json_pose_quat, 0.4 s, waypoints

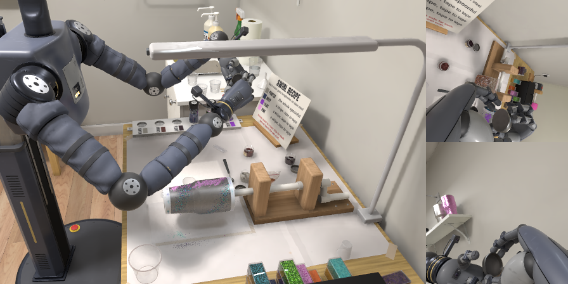R 626 53 332, 13 99 -9, 79 -5 61, 34, tips 14 19 124, 24 68 125, 6 69 125, -10 43 56, -22 41 51. L 625 73 328, -13 -99 9, -59 15 79, 55, tips 15 -12 124, 24 -82 126, 6 -82 125, -10 -40 66, -21 -39 60. Base. Camera 458 -1022 811, 7 83 -56, 100 -6 3
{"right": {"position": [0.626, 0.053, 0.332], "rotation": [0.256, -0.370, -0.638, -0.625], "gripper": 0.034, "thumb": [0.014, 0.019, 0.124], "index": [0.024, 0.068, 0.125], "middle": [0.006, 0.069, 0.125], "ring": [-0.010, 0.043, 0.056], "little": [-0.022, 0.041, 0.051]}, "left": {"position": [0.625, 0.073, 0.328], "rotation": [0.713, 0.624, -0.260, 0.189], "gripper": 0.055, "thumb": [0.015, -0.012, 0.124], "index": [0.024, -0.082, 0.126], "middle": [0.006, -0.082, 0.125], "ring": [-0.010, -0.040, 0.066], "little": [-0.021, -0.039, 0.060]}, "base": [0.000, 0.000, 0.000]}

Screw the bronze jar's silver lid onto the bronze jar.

{"right": {"position": [0.626, 0.054, 0.331], "rotation": [0.257, -0.370, -0.638, -0.625], "gripper": 0.019, "thumb": [0.015, 0.031, 0.122], "index": [0.024, 0.063, 0.124], "middle": [0.006, 0.063, 0.124], "little": [-0.021, 0.041, 0.052]}, "left": {"position": [0.625, 0.071, 0.328], "rotation": [0.712, 0.624, -0.260, 0.189], "gripper": 0.040, "thumb": [0.015, -0.019, 0.124], "index": [0.023, -0.073, 0.126], "middle": [0.006, -0.073, 0.125], "ring": [-0.010, -0.040, 0.067], "little": [-0.022, -0.039, 0.060]}}
